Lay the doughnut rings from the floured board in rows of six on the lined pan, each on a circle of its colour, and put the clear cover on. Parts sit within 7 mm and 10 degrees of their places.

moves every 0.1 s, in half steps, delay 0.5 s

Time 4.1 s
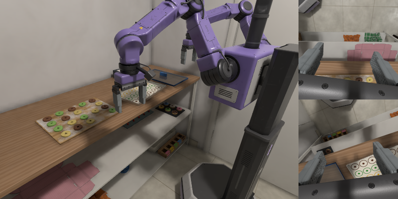C528 R563570505500600500423500436094e640499535 L486579386500600500423500436094e542494442

hold
B500500498
B500500494
B500500487
B499500479
R501500502 B499500472
B499500466
L501500502 B500500460
R501500502 L499500503 B499500454
B499500448
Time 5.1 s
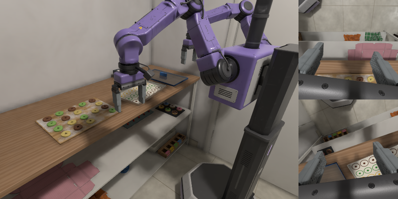C528 R564570506500600500422500437094e641499535 L485579388500600500422500437094e542494443

B499500442
L501498502 B499500437
B498500432
B498500427
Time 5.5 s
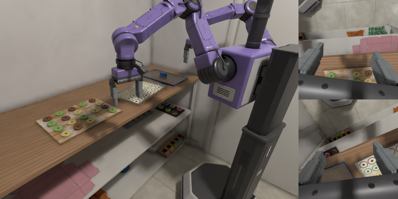C528 R570570511500600500417500444094e649499533 L481579401500600500417500444094e542494451

B498500423
B498500420
R503500501 B498500417
B499500414
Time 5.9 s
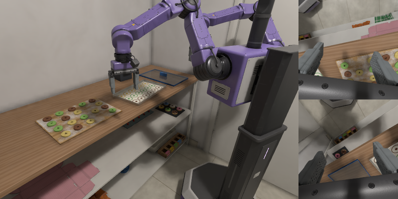C528 R581570520500600500409500458094e663499529 L476579425500600500409500458094e544494465

L503500501 B498500411
B498500409
B498500408
B498500407
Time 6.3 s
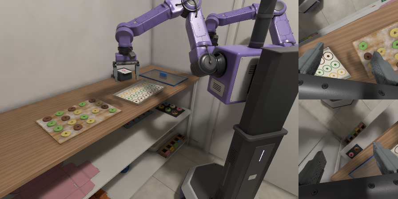C528 R598570528500600500402500478094e680499519 L476579457500600500402500478094e550494482

L500498500 B498500407
B498500407
B498500409
B498500410
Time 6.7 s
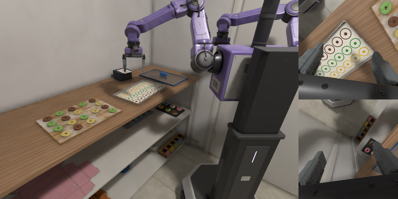C528 R620570533500600500400500503094e697499504 L484579494500600500400500503094e562494499

B498500412
B498500414
B498500417
B498500420
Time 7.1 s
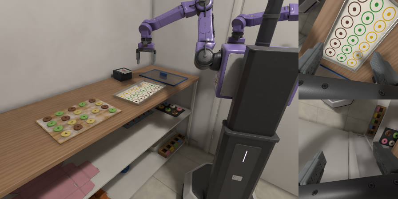C528 R643570532500600500404500528094e711499484 L502579530500600500404500528094e579494515

L499500498 B498500424
B498500429
B499500434
B499500439
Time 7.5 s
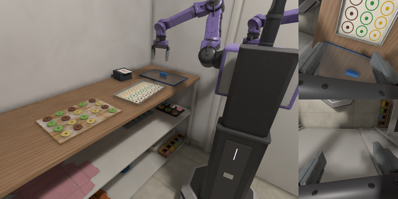C528 R664570525500600500414500551094e718499463 L527579558500600500414500551094e598494524

B499500444
B499500450
L497500499 B499500456
R498500501 B499500462
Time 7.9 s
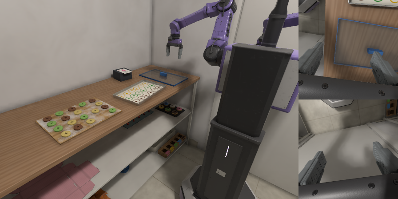C528 R681570516500600500427500568094e720499443 L553579577500600500427500568094e616494529

B499500468
L497500499 B499500475
B499500482
R498498501 L497500499 B500500489
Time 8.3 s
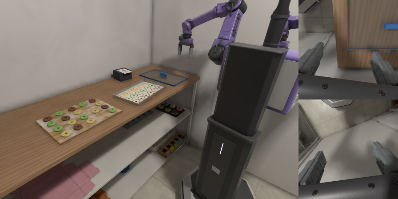C528 R692570506500600500439500579094e719499428 L576579587500600500439500579094e630494530

B499500496
B494500503
B485500510
B474500517
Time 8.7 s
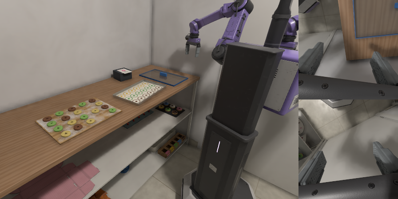C528 R697570500500600500446500584094e717499420 L589579591500600500446500584094e637494529

B463499523
L491498496 B453499528
R494498496 B445498533
B438498536
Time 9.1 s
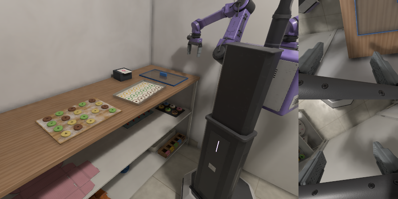C528 R698570499500600500448500585094e716499418 L591579592500600500448500585094e638494529

R497500499 B433498541
B429497542
L498498496 B427497545
B426497545
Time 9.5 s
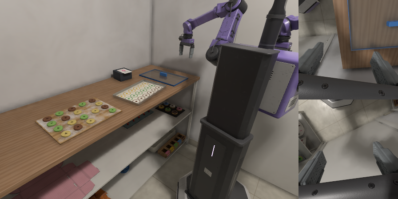C528 R683570496500600500443500582094e706499416 L571579582500600500443500582094e622494522

B427497543
B430497543
B434497540
B440498535
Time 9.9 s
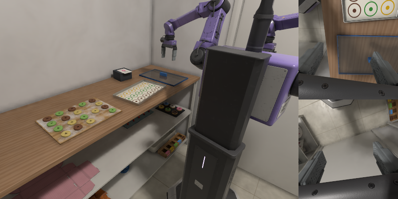C528 R655570486500600500434500575094e686499410 L534579560500600500434500575094e591494506

B448498530
B457499525
B467499521
R506502504 B477499514
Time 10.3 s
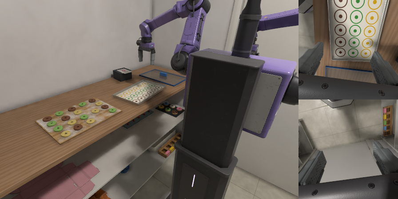C528 R624569472500600500425500566094e666499401 L495579530500600500425500566094e559494484

L505500504 B488499508
hold
hold
hold
